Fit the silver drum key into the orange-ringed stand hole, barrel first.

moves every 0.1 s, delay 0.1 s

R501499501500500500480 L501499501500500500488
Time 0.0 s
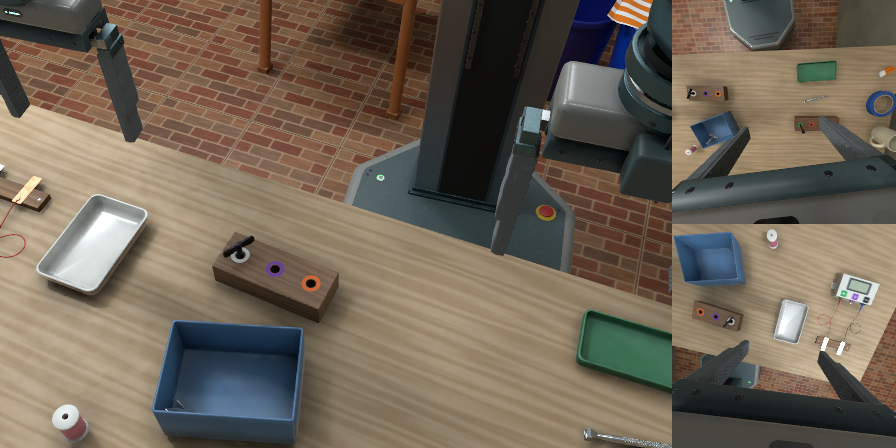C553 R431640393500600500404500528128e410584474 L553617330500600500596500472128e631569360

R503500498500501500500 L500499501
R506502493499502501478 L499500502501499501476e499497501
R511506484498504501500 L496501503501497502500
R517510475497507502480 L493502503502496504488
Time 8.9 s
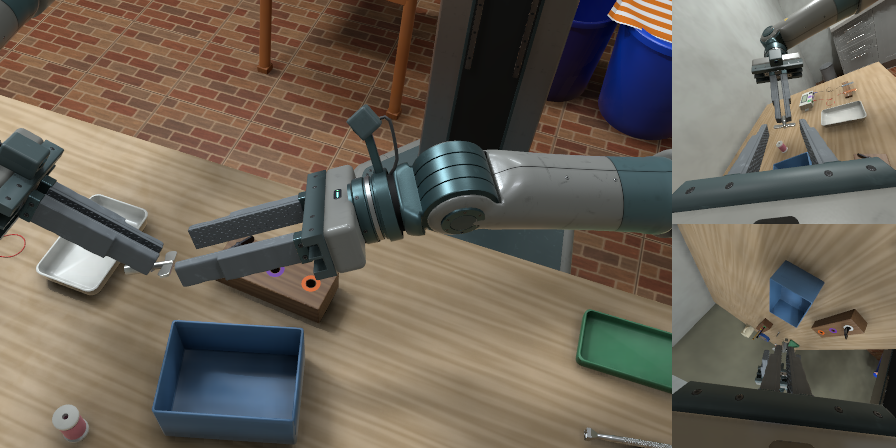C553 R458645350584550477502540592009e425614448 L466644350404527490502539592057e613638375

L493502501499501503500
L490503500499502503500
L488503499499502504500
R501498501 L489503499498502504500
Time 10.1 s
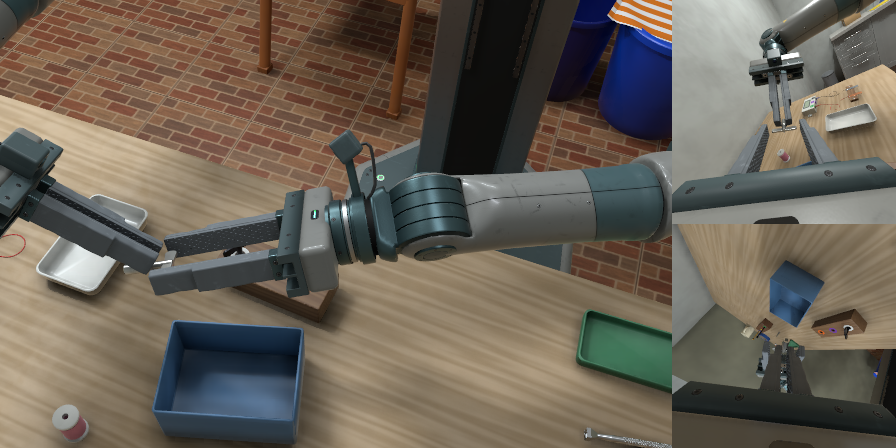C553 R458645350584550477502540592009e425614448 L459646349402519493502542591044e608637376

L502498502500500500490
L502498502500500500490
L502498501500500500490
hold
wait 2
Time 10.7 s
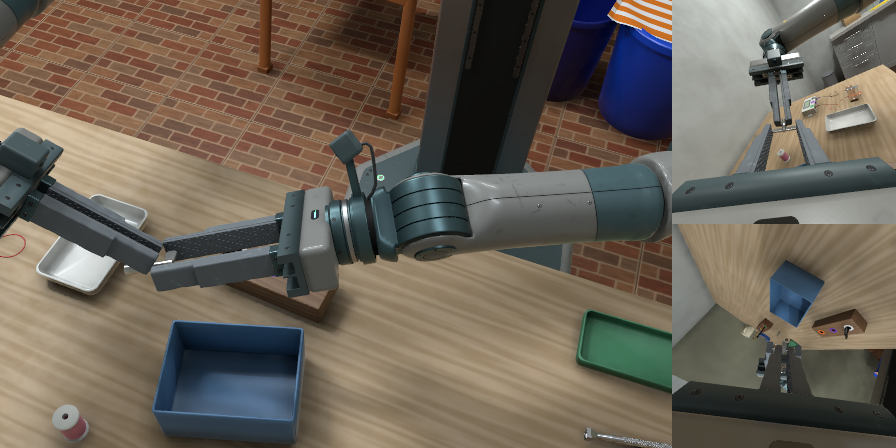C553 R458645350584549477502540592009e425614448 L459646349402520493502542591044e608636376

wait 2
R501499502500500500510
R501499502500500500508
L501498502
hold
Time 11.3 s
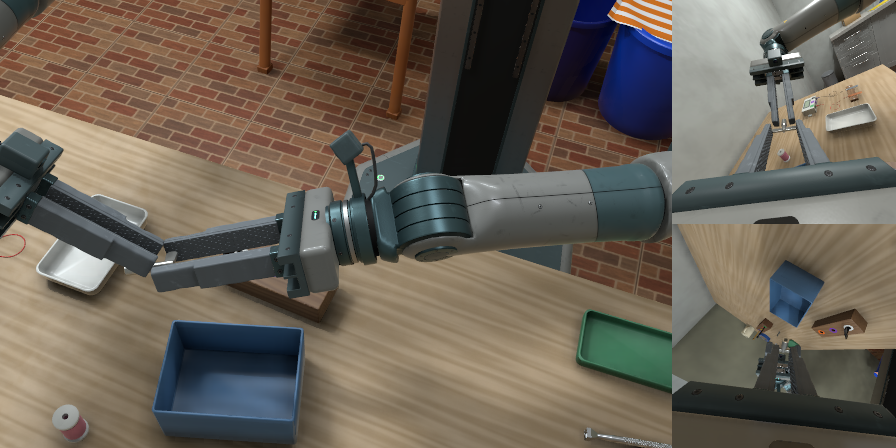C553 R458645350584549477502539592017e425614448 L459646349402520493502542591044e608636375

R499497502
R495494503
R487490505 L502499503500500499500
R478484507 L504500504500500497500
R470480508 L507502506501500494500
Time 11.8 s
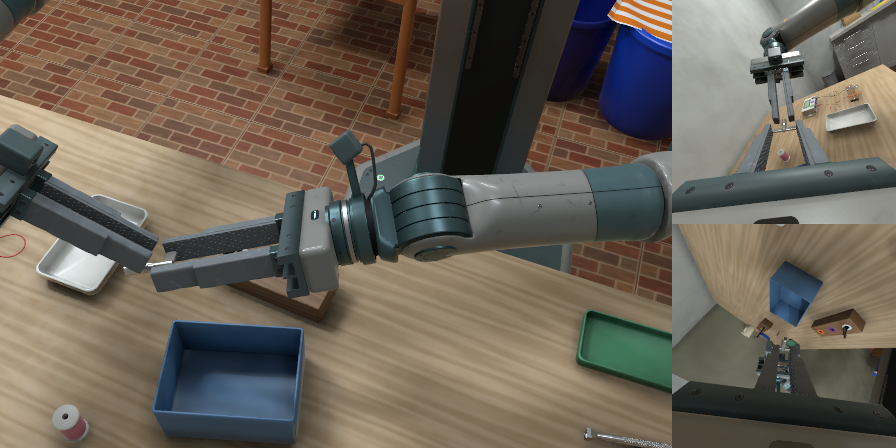C553 R455643351584549477502539592017e424612448 L459646349402520493502542591044e608636375

R467478510 L511504508501500490500
R470480509 L515507510502500485500
R478483508 L519509512502499481500
R486489506 L522510513503499478500
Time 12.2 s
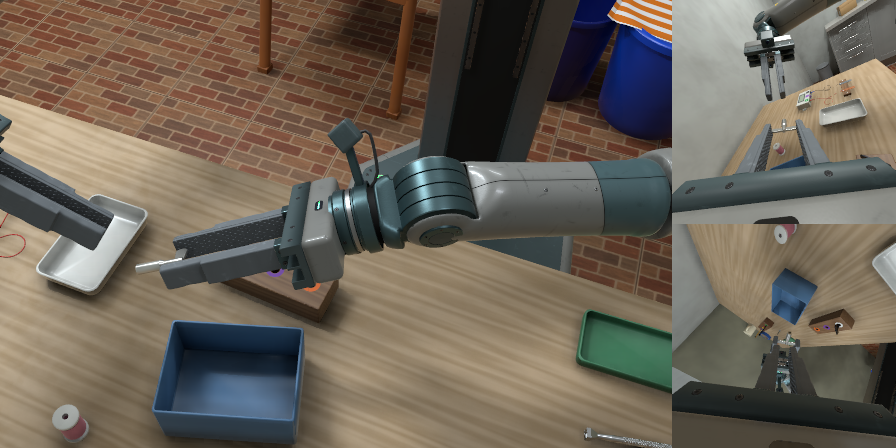C553 R444637354584549477502540592017e423607447 L463648351406533493507540591044e610634374

L524512513503499476500
L525511513503499475500
R501498501 L526511513503499475500
L526511514503499475500e489463487
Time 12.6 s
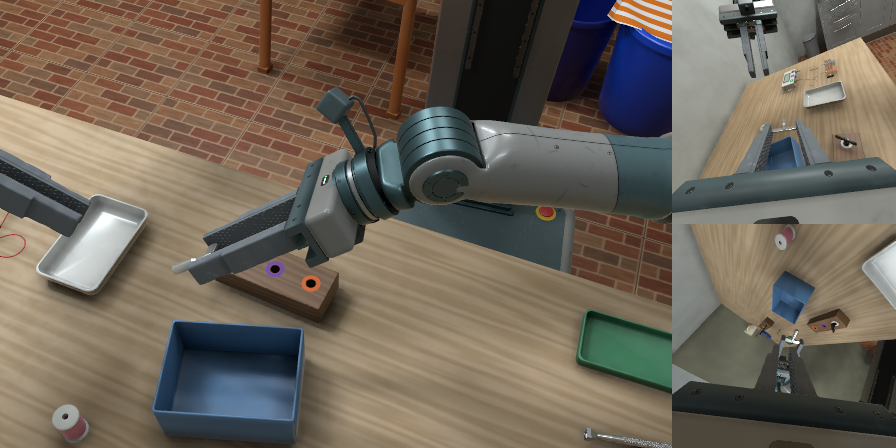C553 R441635355584549477502539592017e423606447 L470653355418557493516534593044e609625369

L526511514503499475500e486463489
L527510514503499475500e482466492
L527510515503499475500e479469495
L527509515503499475500
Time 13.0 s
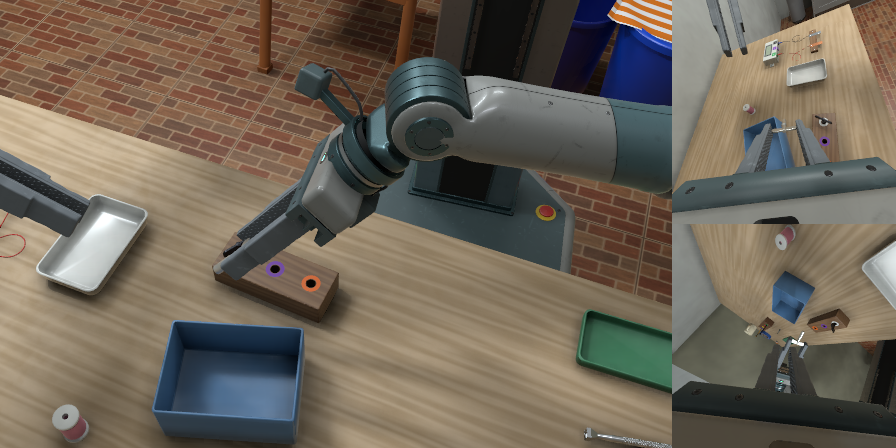C553 R441635355584549477502539592017e423606447 L479657360438578494523526594044e605614366

L527509514503499475500
L527508514503499475500
L527510513503499476500
L524512512503499476500
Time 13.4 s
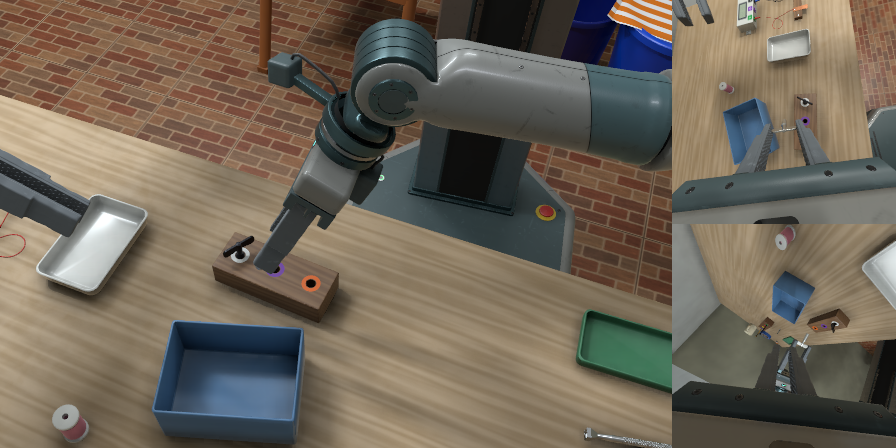C553 R441635355584549477502539592017e423606447 L488660364463593496528515595044e597605366

L521516510503499477500
L517518508503499479500
L513519506502500482500
L509517504501500486500
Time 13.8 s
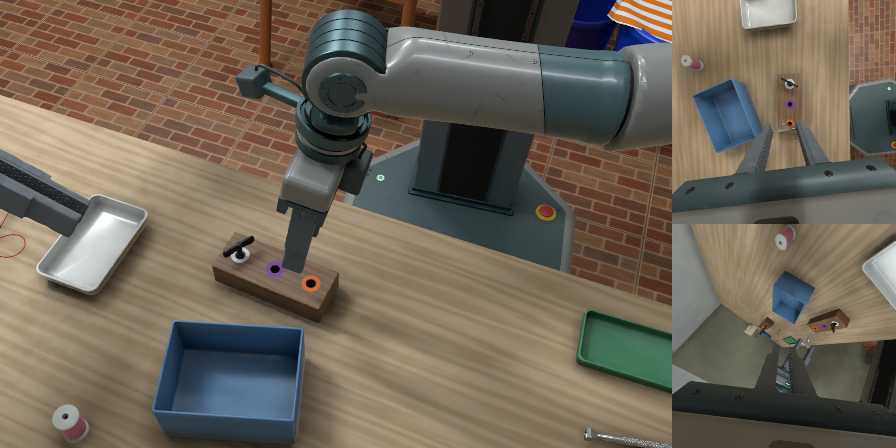C553 R441635355584549477502539592017e423606447 L494666367488599499530505595044e587601369

L506513502501500490500
L504508501
L502504501500500497500
hold
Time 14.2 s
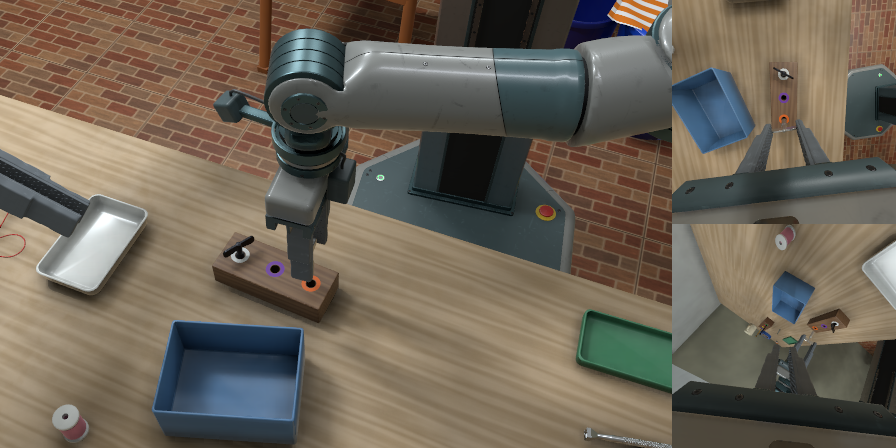C553 R441635355584549477502539592017e423606447 L496671367499600500530500595044e582602372

hold
hold
L502503500
L502506500500500499500
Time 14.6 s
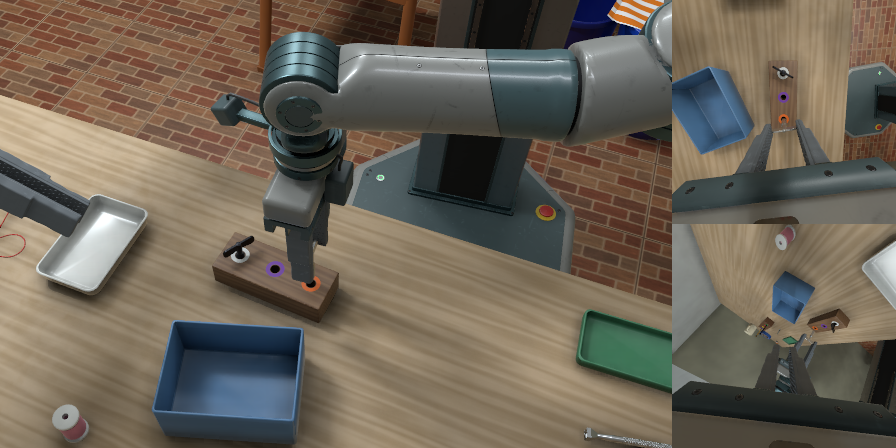C553 R441635355584549477502539592017e423606447 L496671367500600500530500595044e581602372

L502508500
L501507501
L501505501
L501504501
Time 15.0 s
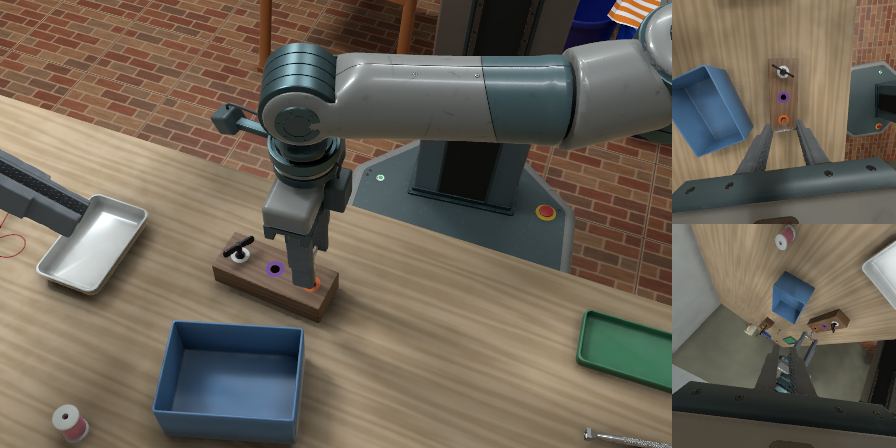C553 R441635355584549477502539592017e423606447 L496674367501600500530500595044e581603373

L501503501
L501503501
L501502501
hold
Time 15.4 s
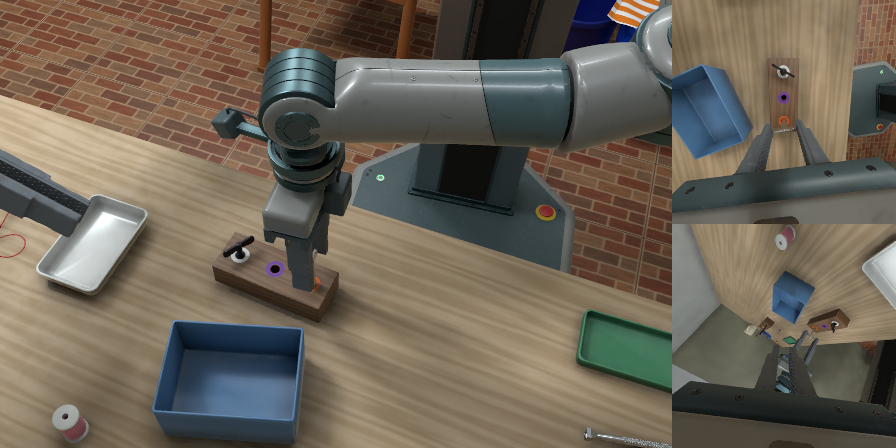C553 R441635355584549477502539592017e423606447 L496676367501600500530500595044e580604373

hold
hold
L502501501
L502504501
L502508501
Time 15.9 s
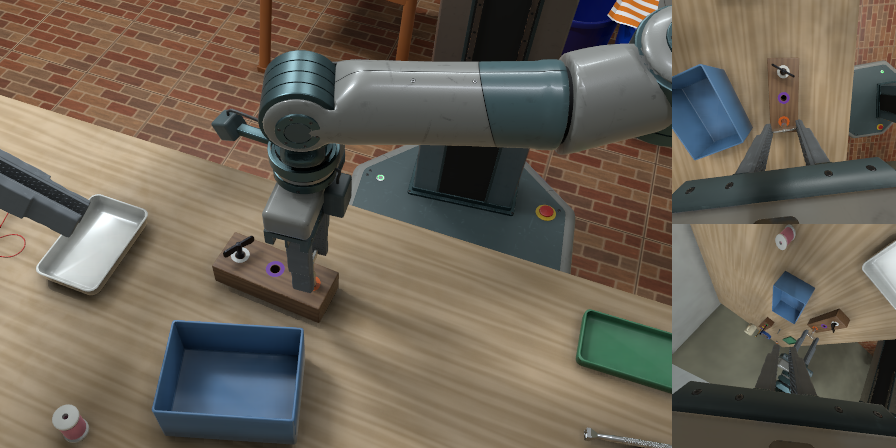C553 R441635355584549477502539592017e423606447 L496676367501600500530500595044e581604373

L501510501
L501511501
L501509501
L501506501
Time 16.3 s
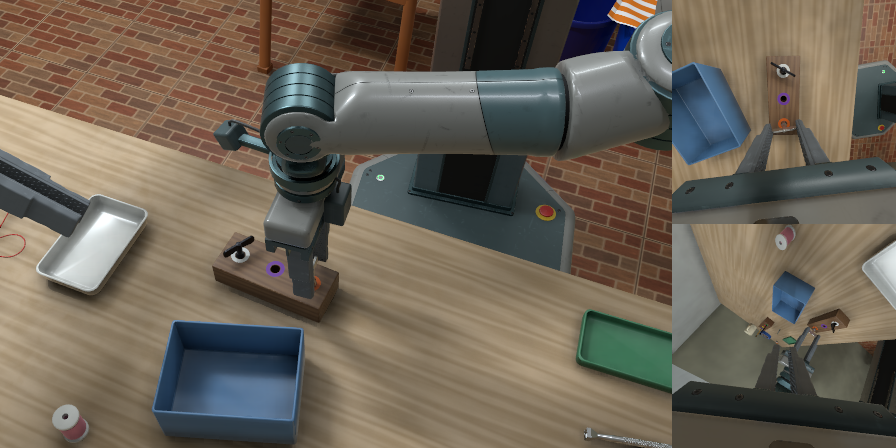C553 R441635355584549477502539592017e423606447 L496680367501600500530500595044e580606374

L501503501
hold
L502500501
hold
hold
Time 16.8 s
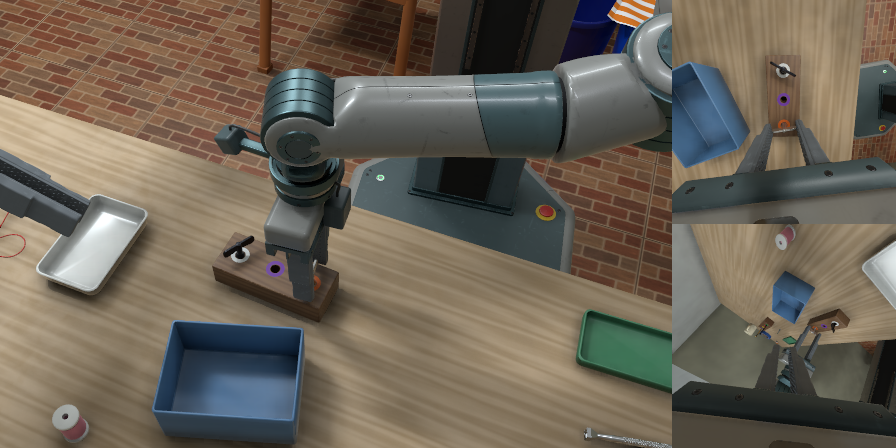C553 R441635355584549477502539592017e423606447 L496681367501600499530500595044e580607374

L502500501500500500518
hold
hold
L501499500
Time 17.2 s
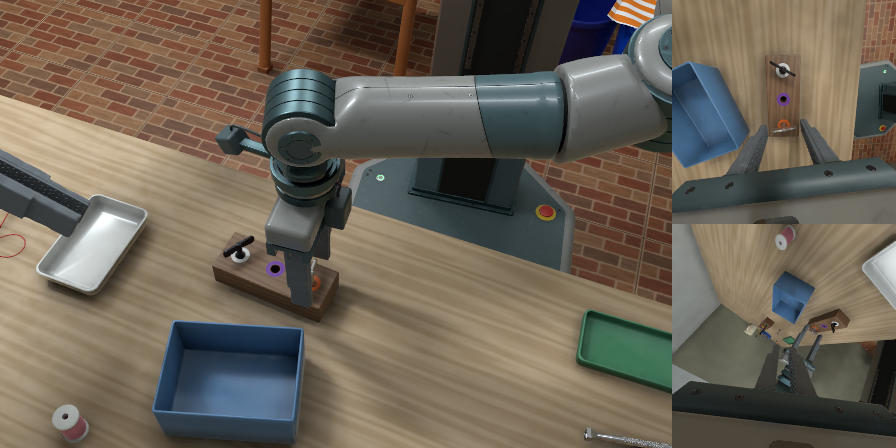C553 R441635355584549477502539592017e423606447 L496681367501600499530500595062e580607374

hold
L501495501
L501491501
L501482501
L501473501
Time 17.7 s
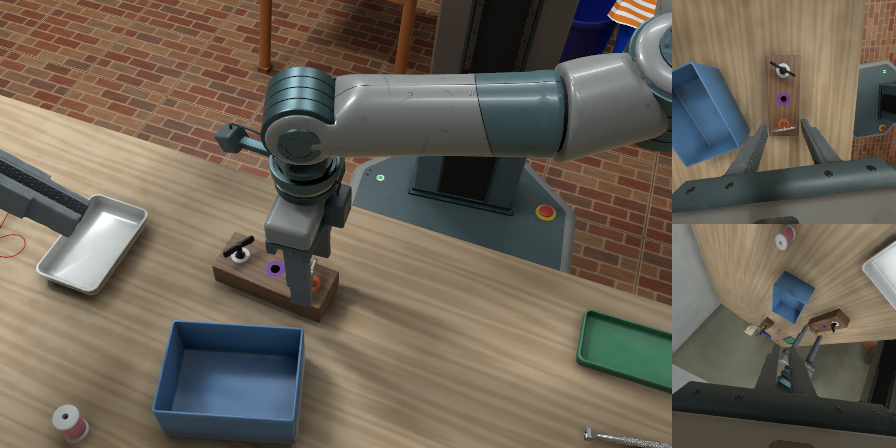C553 R441635355584549477502539592017e423606447 L496679367501600499530500595062e580606373

L501462501
L501455501
L501450501
L501451501
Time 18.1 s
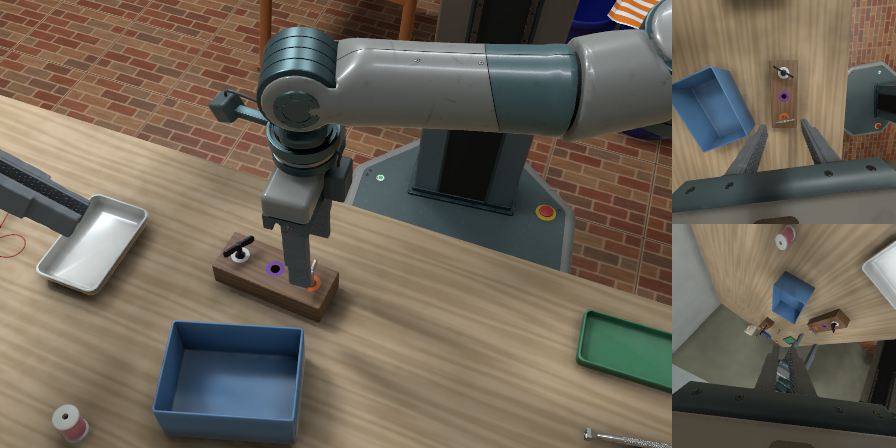C553 R441635355584549477502539592017e423606447 L496665367501600499530500595062e581598372

L501460501
L501471501
L502483501
hold
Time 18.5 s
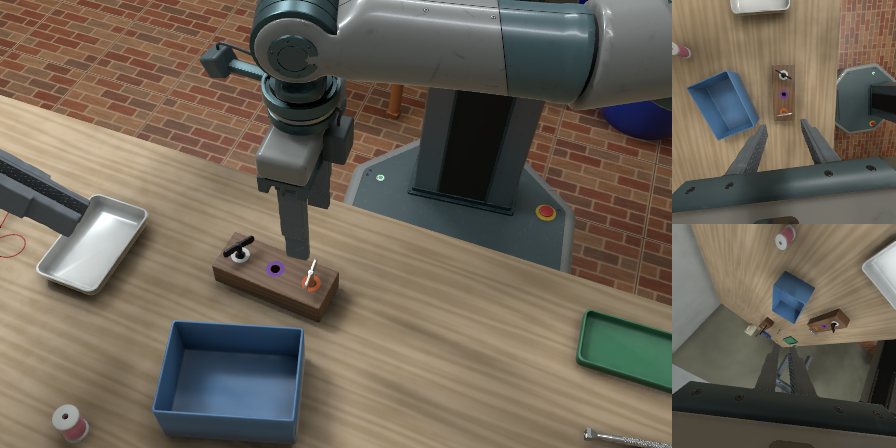C553 R441635355584549477502539592017e423606447 L496654367501600499530500595062e580591371

hold
L501499501
hold
hold
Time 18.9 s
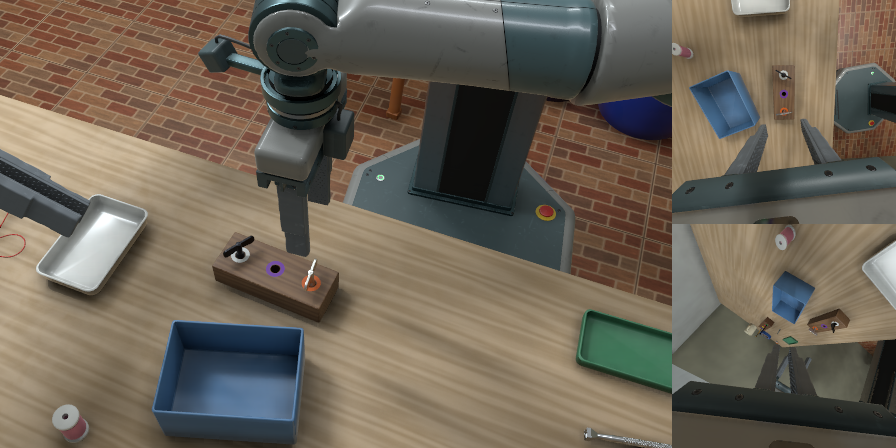C553 R441635355584549477502539592017e423606447 L496654367501600500530500595062e580591371

hold
hold
hold
hold
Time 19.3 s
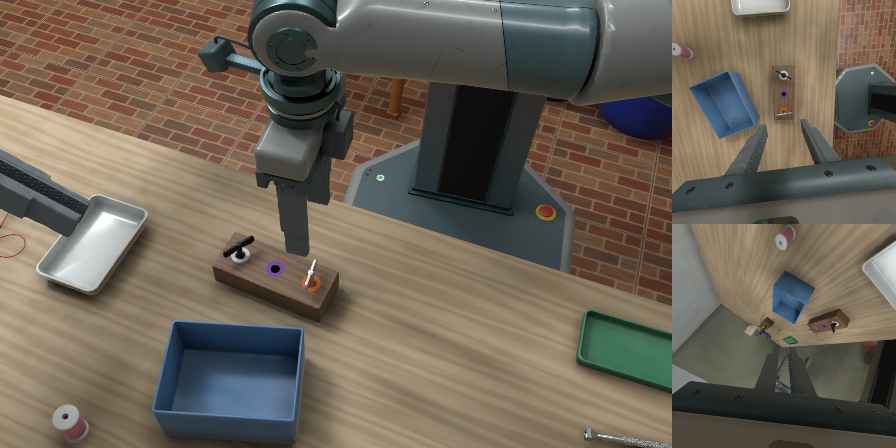C553 R441635355584549477502539592017e423606447 L496654367501600500530500595062e580591371

done
